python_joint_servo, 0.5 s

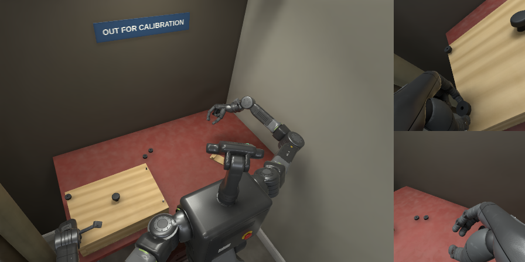R joints 70 67 -56 86 116 -59 7, 521 -293 1093, -10 64 -76, 96 25 9, 22, tips 15 28 125, 24 66 125, 6 66 126, -10 41 66, -21 39 60. L joints 82 123 -94 127 78 -41 14, 259 497 963, 1 -1 -100, -100 -8 -1, 13, tips 15 -26 124, 16 -64 125, 7 -45 69, -10 -42 62, -22 -41 55. Torso joints 320. Base. Camera -318 369 2026, 59 -41 -69, -49 -87 9
right.servo_j([1.213, 1.166, -0.978, 1.507, 2.033, -1.023, 0.124])
right.gripper.move(0.022)
right.move_thumb(0.015, 0.028, 0.125)
right.move_index(0.024, 0.066, 0.125)
right.move_middle(0.006, 0.066, 0.126)
right.move_ring(-0.010, 0.041, 0.066)
right.move_little(-0.021, 0.039, 0.060)
left.servo_j([1.429, 2.144, -1.646, 2.224, 1.361, -0.708, 0.253])
left.gripper.move(0.013)
left.move_thumb(0.015, -0.026, 0.124)
left.move_index(0.016, -0.064, 0.125)
left.move_middle(0.007, -0.045, 0.069)
left.move_ring(-0.010, -0.042, 0.062)
left.move_little(-0.022, -0.041, 0.055)
torso.move(0.320)
base.move(0.000, 0.000, 0.000)

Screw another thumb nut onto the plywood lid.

right.move_thumb(0.015, 0.028, 0.124)
right.move_index(0.024, 0.065, 0.125)
right.move_middle(0.006, 0.066, 0.125)
right.move_ring(-0.010, 0.040, 0.065)
right.move_little(-0.021, 0.039, 0.059)
left.gripper.move(0.000)
left.move_thumb(0.012, -0.041, 0.121)
left.move_index(0.020, -0.049, 0.121)
left.move_middle(0.007, -0.045, 0.068)
left.move_little(-0.022, -0.041, 0.056)
